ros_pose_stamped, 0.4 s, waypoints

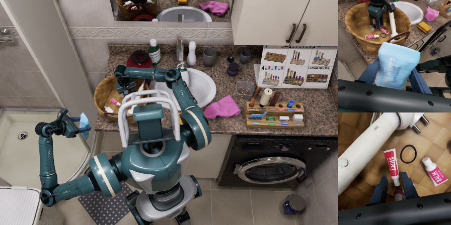R 561 -99 919, -8 -7 -100, 6 100 -7, 31. L 397 200 1086, 14 -77 -62, -98 -18 0, 61. Base. Camera -460 182 2327, 48 -25 -84, -49 -87 -2
right_pose: {position: {x: 0.5612, y: -0.0988, z: 0.9192}, orientation: {x: -0.031, y: -0.998, z: 0.034, w: 0.037}}
right_gripper: {position: 0.0310}
left_pose: {position: {x: 0.3973, y: 0.1997, z: 1.0863}, orientation: {x: 0.690, y: -0.579, z: 0.333, w: 0.277}}
left_gripper: {position: 0.0614}
base: {forward: 0.0000, left: 0.0000, turn_left: 0.000}

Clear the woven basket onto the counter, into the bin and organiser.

right_pose: {position: {x: 0.5607, y: -0.0996, z: 0.9036}, orientation: {x: -0.032, y: -0.998, z: 0.036, w: 0.035}}
left_pose: {position: {x: 0.3972, y: 0.1997, z: 1.0866}, orientation: {x: 0.690, y: -0.579, z: 0.333, w: 0.277}}
left_gripper: {position: 0.0591}
